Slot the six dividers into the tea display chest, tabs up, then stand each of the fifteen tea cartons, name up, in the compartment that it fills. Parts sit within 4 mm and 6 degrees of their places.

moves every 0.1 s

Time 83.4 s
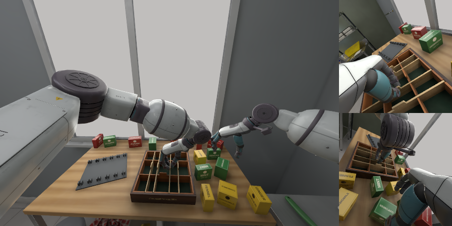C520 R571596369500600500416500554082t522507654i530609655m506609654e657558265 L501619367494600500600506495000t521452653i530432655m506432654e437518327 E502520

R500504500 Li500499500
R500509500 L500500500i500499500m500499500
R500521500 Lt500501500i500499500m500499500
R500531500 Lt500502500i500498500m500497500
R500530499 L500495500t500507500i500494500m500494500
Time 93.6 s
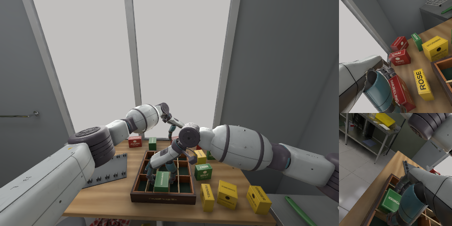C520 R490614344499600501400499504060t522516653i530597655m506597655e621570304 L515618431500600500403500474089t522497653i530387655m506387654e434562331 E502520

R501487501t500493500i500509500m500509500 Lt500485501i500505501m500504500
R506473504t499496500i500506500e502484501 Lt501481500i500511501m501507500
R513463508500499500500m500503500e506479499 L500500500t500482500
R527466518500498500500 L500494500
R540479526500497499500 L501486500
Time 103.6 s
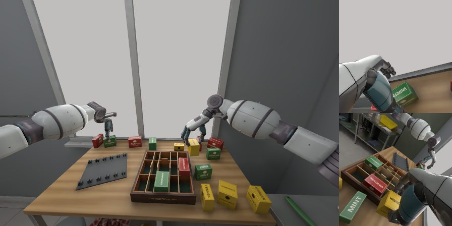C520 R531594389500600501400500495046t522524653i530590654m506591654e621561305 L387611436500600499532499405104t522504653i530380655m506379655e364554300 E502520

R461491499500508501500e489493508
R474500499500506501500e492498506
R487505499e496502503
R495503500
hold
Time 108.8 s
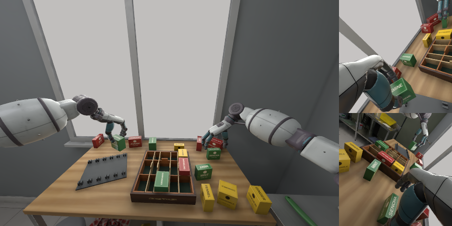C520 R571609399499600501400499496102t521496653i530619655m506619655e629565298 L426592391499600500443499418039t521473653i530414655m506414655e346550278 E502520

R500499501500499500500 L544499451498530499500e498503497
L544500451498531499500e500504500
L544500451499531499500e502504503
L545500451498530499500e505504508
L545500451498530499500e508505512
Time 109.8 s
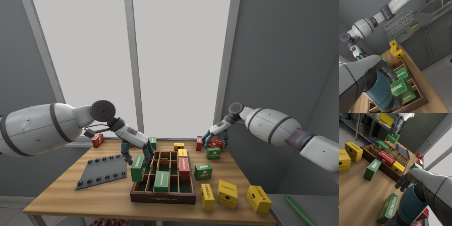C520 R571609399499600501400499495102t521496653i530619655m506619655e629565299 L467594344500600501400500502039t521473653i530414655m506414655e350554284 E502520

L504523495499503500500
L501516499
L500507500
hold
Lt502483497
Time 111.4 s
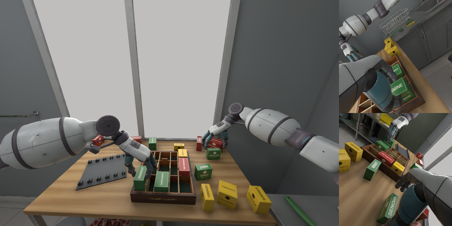C520 R571609399499600501400499495102t521496653i530619655m506619655e629565299 L468608343500600501400500504038t521473653i530414655m506413655e350559284 E502520

L500521500
L500519500
L500513500
L500506500501500500500
hold
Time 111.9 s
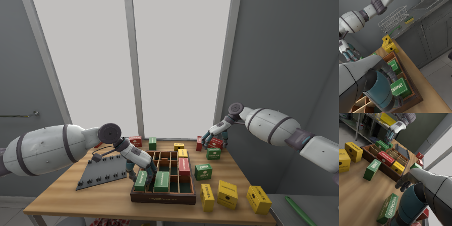C520 R571609399499600501400499495102t521496653i530619655m506619655e629565299 L468615343500600501400500504038t522472653i530414655m506413655e350563284 E502520

hold
hold
hold
Re502493499
Re503485500
Re503481500 Le500497500
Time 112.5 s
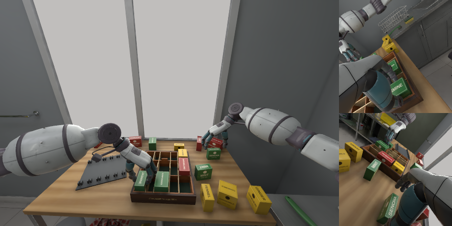C520 R571609399499600501400499495102t521496653i530619655m506619655e629562299 L468615343500600501400500504038t521472653i530414655m506413655e350563283 E502520

Re502481500
Re502481500
hold
hold
hold
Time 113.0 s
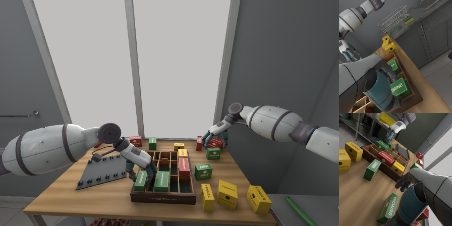C520 R571609399499600501400499495102t521496653i530619655m506619655e630555299 L468615343500600501400500504038t522472653i530414655m506413655e350562283 E502520

hold
R499503500i500499500m500499500e500498499 L500501500t501486497i499509498m501505498
R499507500t500504500i500495500m500496500 Lt501494499i499504499m500502499
R500513500t500507500i500492500m500492500 Lt500501500i501500500m499500500
R500518500499500499500t500509500i500490500m500490500 Li501499500m500499500
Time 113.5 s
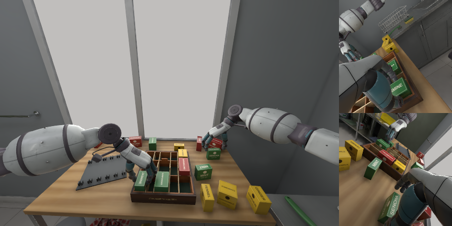C520 R571613399499600501400499495090t521502654i530612655m506613655e630556299 L468615344500600501400500504041t521474653i530413655m505413655e350562284 E502520

R500515500t500510500i500490500m500489500 L500500501m500499500
R499509500500500500500t500510500i500495500m500490500 L500499500t500501500i500499500m500499500
Rt500509500i500495500m500495500 L500493500t500502500i500498500m500497500
Rt500501500i500498500m500500499 L500486501t500505500i499493500m500494500
Rt500507500i500494500m500498499 L500478507t500507500i499492500m500492500
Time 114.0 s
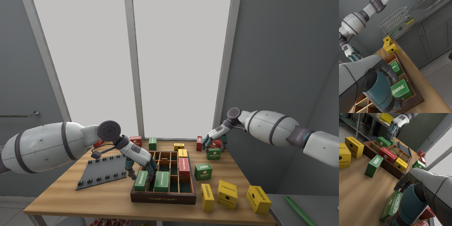C520 R571616399500600501400500495077t521508653i530605655m506605655e630558299 L468612344501600502400501504047t521477653i530409655m506409655e350561284 E502520

Rt501513500i499490500m500495499 L500476517499499500500t500504500
R501495500t501515500i499489500m500494500 L501483534499498500500t500501500m500498500e513494517
R500488500t501517499i500488499m500493499 L501494550500498500500e520497524
R496473498500502500500 L501500561500498500500e525498529
R489461494500506500500e508480495 L500501565500497501500
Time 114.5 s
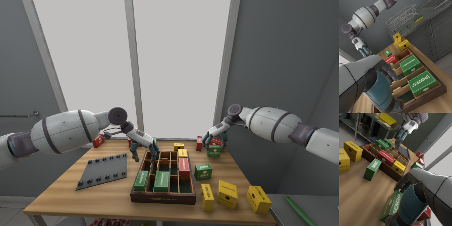C520 R569609398500600501400500498074t521509653i530603654m505604654e630556298 L469606367501600500400501501056t521480653i530403655m506404655e358559293 E502520

R475452486500513500500e515475487 L500499567500497501500
R462453478500519500500e519475481 L501498567501497500500
R452468471500524500500e520478479 L501500566501497500500
R447481468500527501500e518480480 L501500567501497501500
R446492469500527501500e513482484 L501500564501497501500
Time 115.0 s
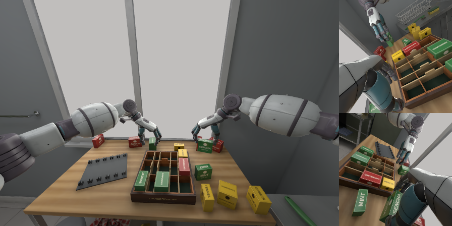C520 R547592385501600500407501537074t521509653i530603654m506604654e639543290 L469606403501600499400501496056t521480653i530403655m506404655e379559312 E502520

R449497471501526501500e506481491 L501501559502497501500
R451500472501525501500e499480498 L501502549502497501500
R451500471501524501500e494481503 L500507536
R451499471501524501500e488482508 L500508526
R451499472501523501500e484494516 L499510514502499501500e512501505
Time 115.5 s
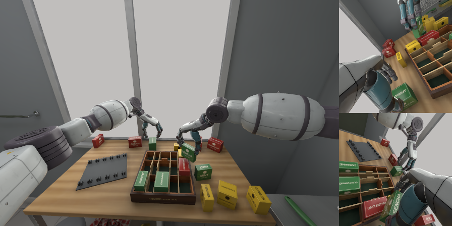C520 R521591370501600501433500574074t521509653i530603654m506604654e637532290 L469608423501600499400501493056t521480653i530403655m506404655e400558323 E502520

R452501472500524501500e479512523 L499513506e504507502
R449501471500526500500e468510531 L499508502
R445501470500528500500e457497536 L500504501
R443501469500528500500e442489540
R443503468500528499500e435485540
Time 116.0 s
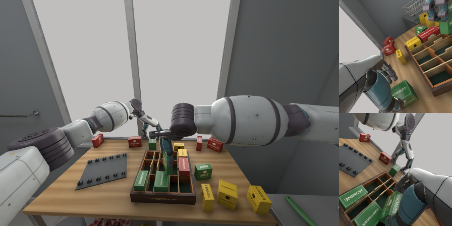C520 R493592354499600499476500597074t522509653i530603654m505604654e618533306 L469611424500600500400500492056t521480653i530403655m506404655e401559323 E502520

R449504471500525499500e431488536
R457503476500521499500e437489528
R472504484500514499500
R485500492500508499500
hold
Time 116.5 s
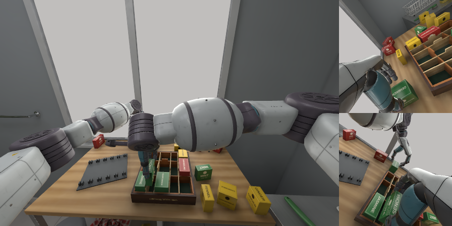C520 R477595346500600499504501600074t522509653i530603654m505604654e592530319 L469612424500600500400500492056t521480653i530403655m506404655e402560323 E502520

R500499499
hold
hold
R499500500
hold
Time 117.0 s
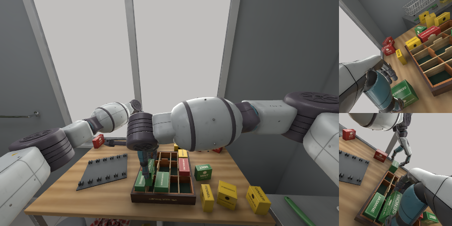C520 R477595346500600499504501600074t522509653i530603654m505604654e592530319 L469612424500600500400500492056t521480653i530403655m506404655e402560323 E502520

R500501500 Lt500502500i500498500m500498500
R500502501501500499500 Lt500506500i500495500m500494500
R500503501 Lt500509500i500492500m500491500
R499504502501500499500
R500506501501500499500
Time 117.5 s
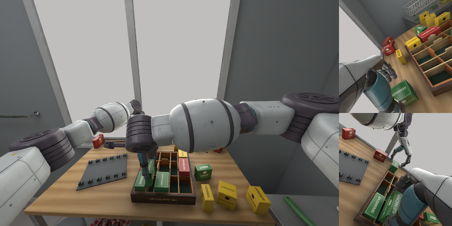C520 R477596346502600501504499600074t522509653i530603654m505604654e591530320 L469612424500600500400500492073t521489653i530396655m505395655e402560323 E502520

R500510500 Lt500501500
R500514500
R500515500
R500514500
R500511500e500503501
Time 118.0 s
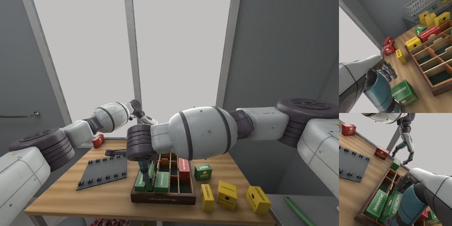C520 R477603346502600501504499600074t522509653i530603654m505604654e590534321 L469612424500600500400500492074t521489653i530395655m505395655e402560323 E502520

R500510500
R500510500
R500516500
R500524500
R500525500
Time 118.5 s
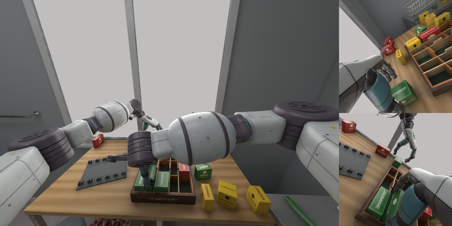C520 R477609346502600501504499600072t520510653i530600654m505604654e589536321 L469611424500600500400500492074t521489653i530395655m505395655e401560323 E502520

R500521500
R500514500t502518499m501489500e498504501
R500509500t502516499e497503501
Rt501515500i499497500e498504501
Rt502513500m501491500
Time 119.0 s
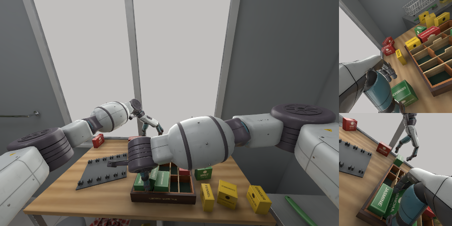C520 R477612346502600502504498600069t520511653i530597654m505605655e589538322 L469610424500600500400500492074t521489653i530395655m505395655e401559323 E502520

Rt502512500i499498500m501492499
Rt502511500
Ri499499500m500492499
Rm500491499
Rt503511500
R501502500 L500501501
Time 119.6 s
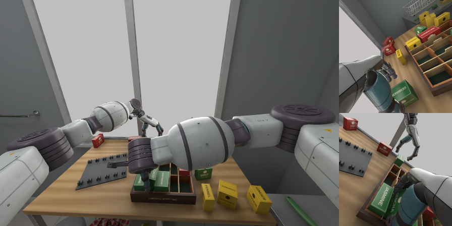C520 R477612346502600502503498600070t520511653i530597654m506605655e589539321 L469610424500600500400500492074t521489653i530395655m505395655e401559323 E502520

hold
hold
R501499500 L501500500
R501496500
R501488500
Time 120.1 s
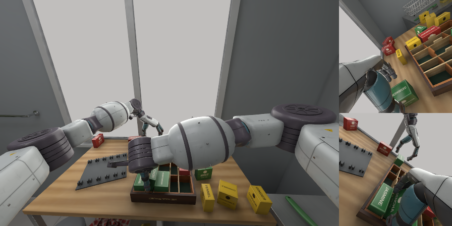C520 R477612345502600501503499600070t520511653i530597654m506606655e589539321 L469611424500600500400500492074t521489653i530395655m505395655e401559323 E502520

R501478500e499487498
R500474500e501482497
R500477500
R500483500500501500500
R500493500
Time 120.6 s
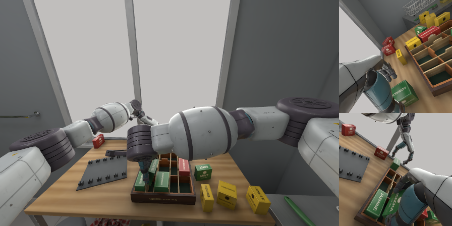C520 R477602346502600501505499600069t523511653i530597654m505605655e590534321 L469612424500600500400500492074t521489653i530395655m506395655e402560324 E502520

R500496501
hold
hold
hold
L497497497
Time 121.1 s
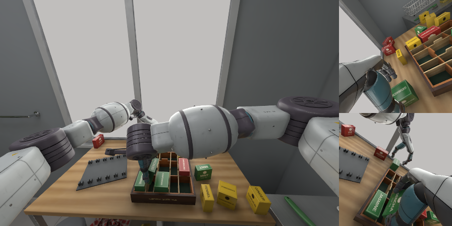C520 R477601346502600501505499600069t523511653i530597654m505605655e590533321 L469612424500600500400500492074t521489653i530395655m505395655e402560323 E502520

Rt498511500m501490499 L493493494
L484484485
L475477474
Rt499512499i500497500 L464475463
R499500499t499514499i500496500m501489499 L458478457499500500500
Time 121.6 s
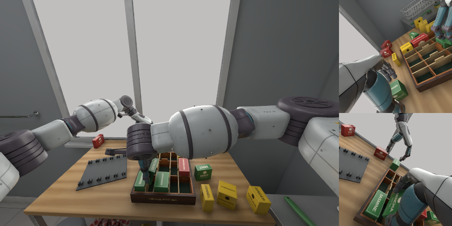C520 R477602346502600501505499600069t522511654i530597654m505605655e590533320 L457602412500600501400500492074t521489653i530395655m506395655e385558315 E502520

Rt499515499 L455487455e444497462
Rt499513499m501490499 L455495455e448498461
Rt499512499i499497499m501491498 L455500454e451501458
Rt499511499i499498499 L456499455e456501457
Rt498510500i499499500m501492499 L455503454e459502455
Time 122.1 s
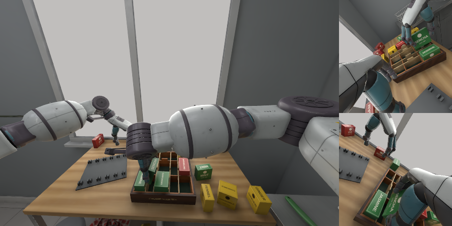C520 R477601346502600501505499600069t522511653i530597654m505605655e590533320 L434599387499600501400500492074t521489653i530395655m506395655e358557294 E502520

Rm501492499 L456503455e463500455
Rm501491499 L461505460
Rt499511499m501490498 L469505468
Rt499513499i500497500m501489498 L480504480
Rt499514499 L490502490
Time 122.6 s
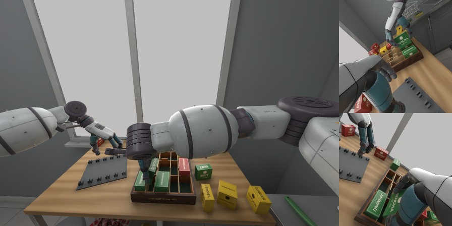C520 R477601346502600501505499600069t521511653i530597655m505605655e590533321 L417601371500600501400500492074t521489653i530395655m506395655e343557274 E502520

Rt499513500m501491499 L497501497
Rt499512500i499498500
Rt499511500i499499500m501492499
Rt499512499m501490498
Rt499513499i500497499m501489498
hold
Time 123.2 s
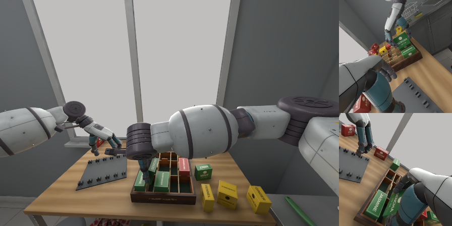C520 R477601346502600501505499600069t521511654i530597655m505605655e590533320 L417601370500600500400500492074t521489653i530395655m506395655e343557273 E502520

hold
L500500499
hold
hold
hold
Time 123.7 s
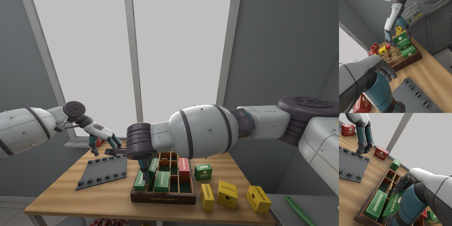C520 R477601346502600501505499600069t521511653i530597654m506605655e590533320 L417601370500600500400500492074t521489653i530395655m506395655e343557273 E502520

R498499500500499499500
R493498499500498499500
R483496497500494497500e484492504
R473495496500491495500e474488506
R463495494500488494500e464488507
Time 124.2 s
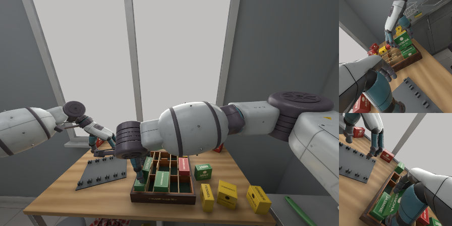C520 R469600345508600502495499600069t521511653i530597654m506605655e583530322 L417601370500600500400500492074t521489653i530395655m506395655e342558273 E502520

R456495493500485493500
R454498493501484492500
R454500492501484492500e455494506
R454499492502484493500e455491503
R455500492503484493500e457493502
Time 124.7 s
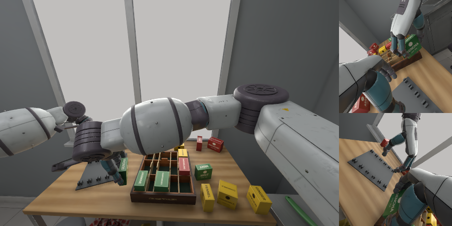C520 R445598340521597507466500594069t521511653i530597654m506605655e559525325 L417601370500600500400500492074t521489653i530395655m506395655e343557273 E502520

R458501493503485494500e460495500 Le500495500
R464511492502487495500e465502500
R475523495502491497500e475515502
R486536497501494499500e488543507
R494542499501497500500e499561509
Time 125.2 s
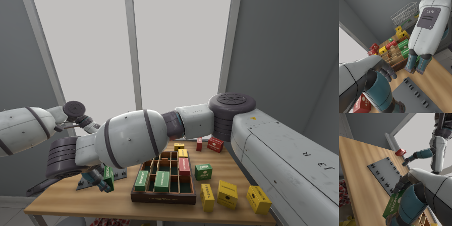C520 R431609339527595515449501586069t521511653i530597654m506605655e543532326 L417601370500600500400500492074t521489653i530395655m506395655e343556273 E502520

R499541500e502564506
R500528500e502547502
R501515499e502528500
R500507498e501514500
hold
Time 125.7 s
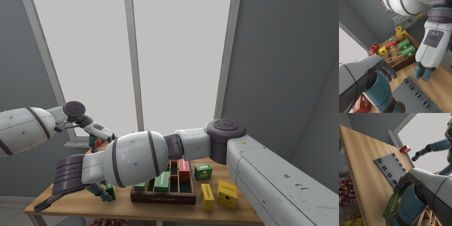C520 R431620338526595516449500586069t521511653i530597654m506605655e544553328 L417601370500600500400500492074t521489653i530395655m506395655e343557273 E502520

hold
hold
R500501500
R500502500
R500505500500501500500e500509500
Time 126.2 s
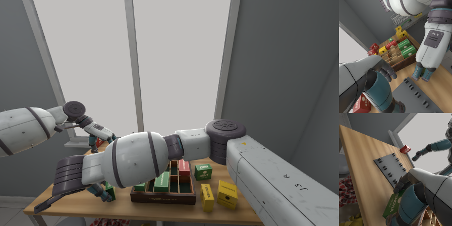C520 R431621338526595516449500586069t521511653i530597654m506605655e543554328 L417601370500600500400500492074t521489653i530395655m506395655e343557273 E502520

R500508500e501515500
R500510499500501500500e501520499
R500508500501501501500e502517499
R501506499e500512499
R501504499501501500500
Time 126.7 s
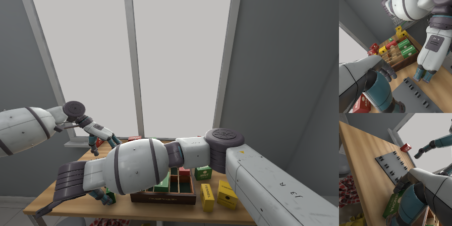C520 R431624338526595516451499587069t521511653i530597654m506605655e544562327 L417601370500600500400500492074t521489653i530395655m506395655e342556273 E502520

hold
Rt500513499i499498500
hold
Rm501491498
Rt500509500m501493499
Rt500503500i500499500m500498500
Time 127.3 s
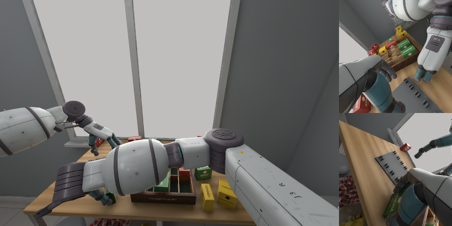C520 R431625338526595516451499587070t522511653i530597654m506606655e544562327 L417601370500600500400500492074t521489653i530395655m506395655e342556273 E502520

Rt500499500i500501500m500500501
Rm500501500
Rt500499500
Ri500502500m500500499
Rt500497500i500504500m500502500
R500498500t500493500i500509500m500506500
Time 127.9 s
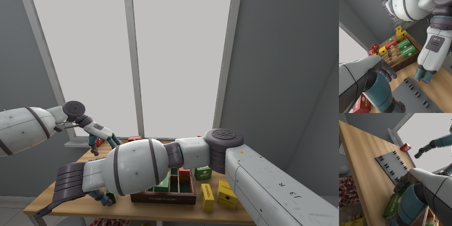C520 R431625338526595516451499587076t522508653i530601654m505609655e544562327 L417601370500600500400500492074t521489653i530395655m506395655e343556273 E502520

R499494500t500491500i500514500m500509500
R498485499t500491500i500515500m500510499e500501500
R497477498t500491500i500513500m500509499e498500500
R496473498t500495500m500505500e496493500
R496474498m501501500e494488500
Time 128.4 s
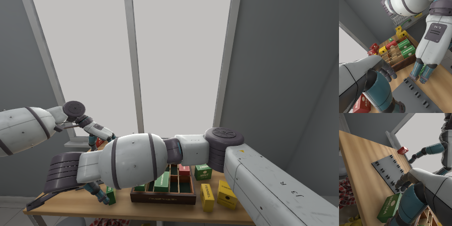C520 R430615337526595516451498587105t521495653i530620655m505621654e543561327 L417601370500600500400500492074t521489653i530395655m506395655e342557273 E502520

R497481498t500501500e495489500
R499490499m500499500
hold
hold
R500500500
hold
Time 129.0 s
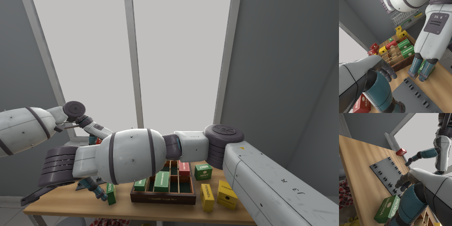C520 R429611337526595516451499587104t521496653i530620655m506620654e542558327 L417601370500600500400500492074t521489653i530395655m506395655e342557273 E502520

R500499500t500501500i500498500m500498500
R504493500499501500500t500504500i500495500m500495500
R510486500i500495500m500495500
R526484499499503502500t500504500i500495500m500495500
R543487498498506503500t499500500i500499500m500499500e541498501
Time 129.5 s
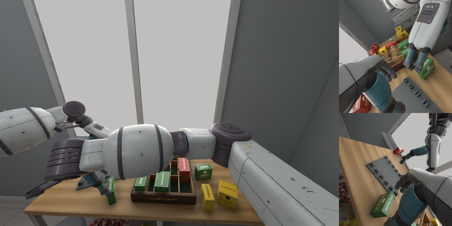C520 R437606336525596514454499589093t522501654i530614655m506614654e547557328 L417601370500600500400500492074t521489653i530395655m506395655e343557273 E502520

R559493499498509504500t500505500i500496500m500498500e556502499
R568496498498510505500t500500499i500499500e565505495
R571500497497510505500t500501500i500498500e570509491
R571500497497510504500i500501500e570509486
R571500497497511504500e570508481
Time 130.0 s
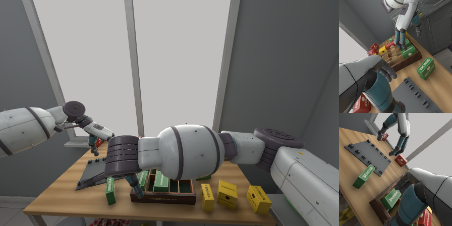C520 R468604335518598507469498595090t521502653i530612655m506613654e581560324 L417601370500600500400500492074t521489653i530395655m506395655e342556273 E502520

R571499497497511505500t500501500e571506475
R571501497498510505500e572507469
R571500497498510504500e571505464
R572501497498511504500e569504458
R571500497498511505500e569503451
